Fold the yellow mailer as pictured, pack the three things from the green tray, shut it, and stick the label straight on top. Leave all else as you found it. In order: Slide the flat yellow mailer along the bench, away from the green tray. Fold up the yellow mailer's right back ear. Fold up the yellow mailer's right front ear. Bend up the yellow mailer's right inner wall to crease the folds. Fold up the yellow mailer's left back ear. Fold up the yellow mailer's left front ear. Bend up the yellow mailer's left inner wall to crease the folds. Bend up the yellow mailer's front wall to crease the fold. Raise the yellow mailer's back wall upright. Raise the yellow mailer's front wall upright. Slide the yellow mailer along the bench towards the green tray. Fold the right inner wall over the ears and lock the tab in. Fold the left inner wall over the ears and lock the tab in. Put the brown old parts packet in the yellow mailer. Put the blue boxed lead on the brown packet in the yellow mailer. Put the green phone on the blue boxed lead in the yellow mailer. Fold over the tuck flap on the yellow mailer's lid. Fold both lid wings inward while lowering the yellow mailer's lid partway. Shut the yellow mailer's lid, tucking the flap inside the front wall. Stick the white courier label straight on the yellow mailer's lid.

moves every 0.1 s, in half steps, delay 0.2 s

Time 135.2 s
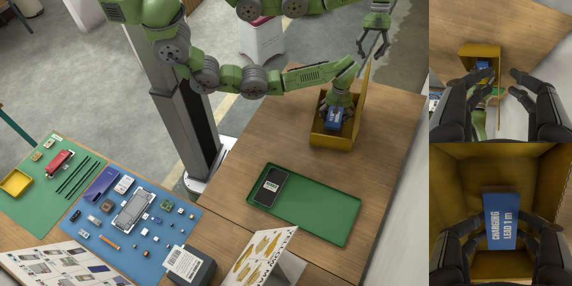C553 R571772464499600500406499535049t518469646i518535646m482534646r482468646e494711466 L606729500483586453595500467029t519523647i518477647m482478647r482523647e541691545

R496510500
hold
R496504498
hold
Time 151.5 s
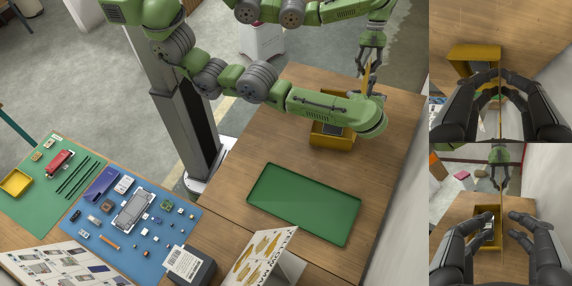C553 R580712432528559576594500465025t518480646i518521646m482521647r482480647e498673427 L602742493483587453594500466000t518505647i518492647m482493647r482507646e538700542

hold
L496496504
R496498504 L494494506
L494494504
R494498504
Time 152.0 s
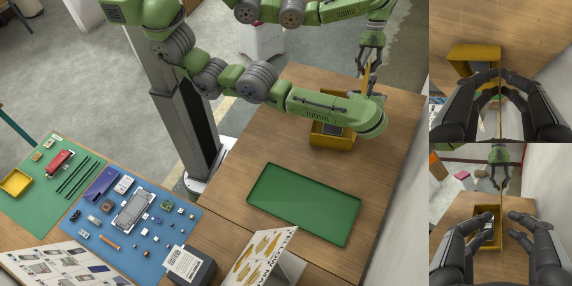C553 R580712432528559576594500466025t518480646i518521646m482521647r482480647e498673427 L602742493483587453594500466000t518505647i518492647m482493647r482507646e538700542

hold
hold
R499500508t500501500i500499500m500498500r500502500e508508501
R501504512500500502500t500504500i500495500m500495500r500505500e510516503 Le506498498
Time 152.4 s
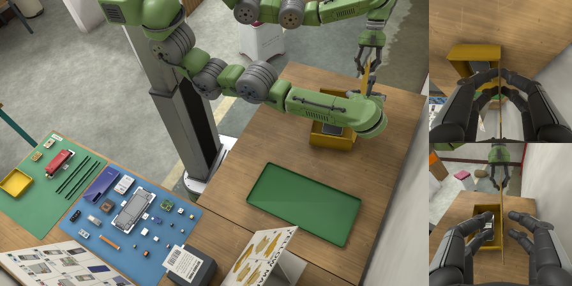C553 R580712432528559576594500466025t518480646i518521646m482521647r482480647e497673427 L602742493483587453594500466000t518505647i518492646m482493647r482507646e538700542

R499506514e510516503 Le504494498
R499504514502500502500t500504500i500495500m500495500r500505500e510512503 Le504492498
R499506514t500504500i500495500m500495500r500505500e510514501 Le504492498
R501508514502500502500t500504500i500495500m500495500r500505500e510514503 Le504492498
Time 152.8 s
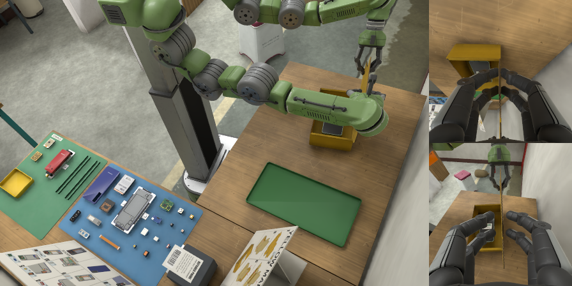C553 R581713434527559576594501466018t518483646i518517647m482517647r482484647e498676428 L602742493483587453594500466000t518505647i518492646m482493647r482507646e538700542

R501508514t500504500i500495500m500495500r500505500e510512503 Le504492498
R501506514500498502500t500504500i500495500m500495500r500505500e510510503 Le508500497
R499508514t500504500i500495500m500495500r500505500e508510503
R499506512500500502500t500504500i500495500m500500499r500505500 L498496502500500500500
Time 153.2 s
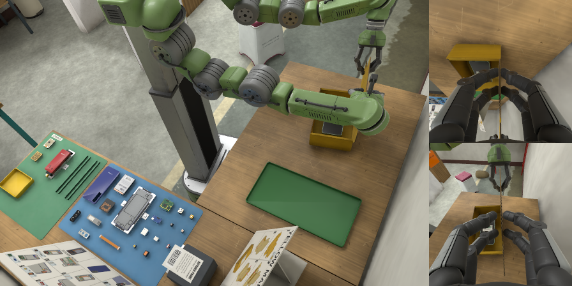C553 R582715437526558577594503466007t518488646i518511647m482512647r482489647e499679429 L602742493483587453594500466000t518505647i518492646m482493647r482507646e538699542

R499506512502500502500t500504501i500495500m500501500r500504500
R499506514500500498500t500501500i500499499m500499499r500501499
R489506513493500480500t500505497i500490495m500488496r500510495 L496496502
R477504513485500459500t500511493i500481489m500479490r500518490
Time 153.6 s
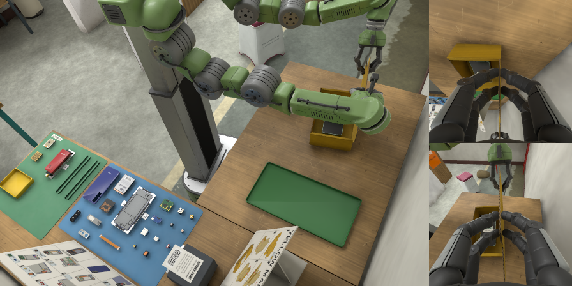C553 R583716439524558577594505467000t518492647i518508648m482511647r482493647e500680430 L602742493483587453594500466000t518505647i518492646m482493647r482507646e538699542

R471502512483500449500t500515491i500475486m500475487r500524486
R471504510483500447500m500477488r500525486
R475508508481498447500t500513493
R477510509481498447500m500479489r500525486 Lt500484492i501524486
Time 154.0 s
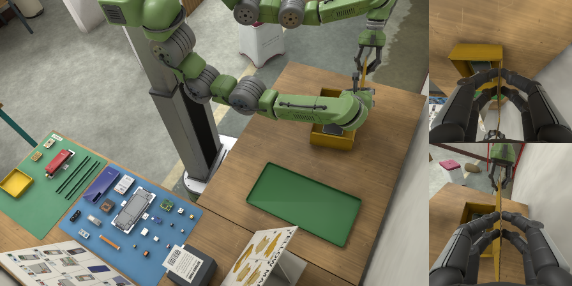C553 R579717441542557571591473467000t518494645i518508646m482506645r482493646e489694435 L602741494483587453594500466000t518505647i518492646m482493647r482506646e538699542

R479512509483498447500t500512494m500480489
R479516509483498447500
R480518507481500447500
R482520505482500445500
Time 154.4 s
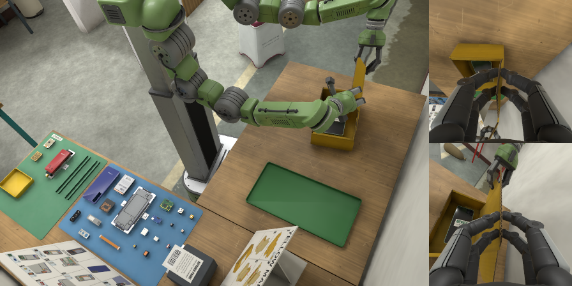C553 R575719443562546564573437474000t519495645i518508646m482506645r482493646e475711442 L602742494483587453594499466000t518505647i518492646m482493647r482506646e538699542

R486522505482498445500
R488522503481498447500
R490524503481500447500
R492526501481500447500
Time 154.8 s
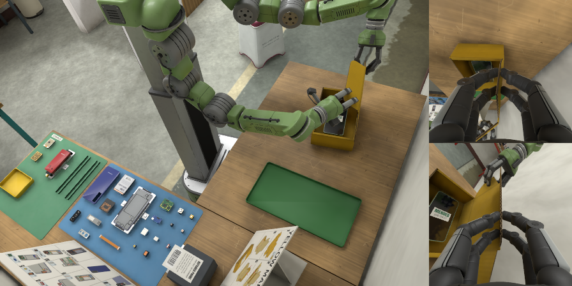C553 R573723444577526559542411485000t519494645i518508646m482506645r482493646e463723449 L602741494483587453594499466000t519505647i518492646m482493647r482506646e538699542

R494526502481500447500
R496526500482500445500
R500526498481500447500
R502526498481498447500
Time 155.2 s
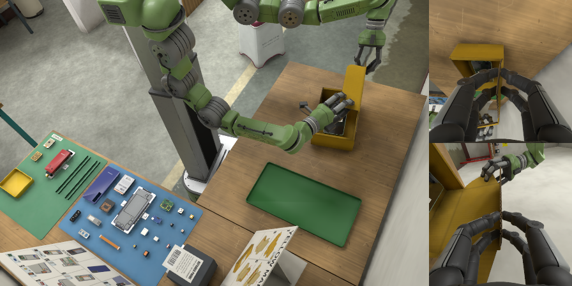C553 R571727444583503556505400498000t519494645i518508646m482506645r482493646e457731453 L602741494483587453594499466000t519505647i518492646m482493647r482506646e538699542

R504526498479498447500
R506526496481500447500i500474485
R508524497481500447500
R508520497481500451500
